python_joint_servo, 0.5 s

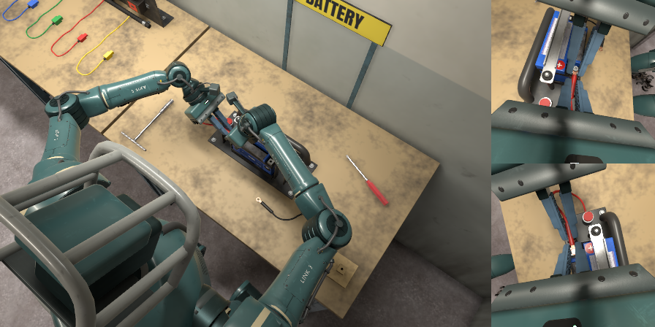R joints 69 3 -77 74 -104 71 -22, 474 140 893, 1 44 -90, 100 -2 1, 10. L joints 50 53 -57 92 -73 68 -66, 473 176 886, 0 -71 -71, -100 0 0, 9. Torso joints 389. Base. Camera 115 -216 1861, 29 26 -92, 61 -79 -4
right.servo_j([1.212, 0.045, -1.342, 1.294, -1.813, 1.233, -0.383])
right.gripper.move(0.010)
left.servo_j([0.867, 0.926, -0.997, 1.604, -1.269, 1.181, -1.157])
left.gripper.move(0.009)
torso.move(0.389)
base.move(0.000, 0.000, 0.000)

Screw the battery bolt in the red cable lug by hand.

right.servo_j([1.179, 0.060, -1.326, 1.389, -1.974, 1.240, -0.061])
right.gripper.move(0.016)
left.servo_j([0.869, 0.926, -0.998, 1.606, -1.268, 1.184, -1.154])
left.gripper.move(0.000)
torso.move(0.388)
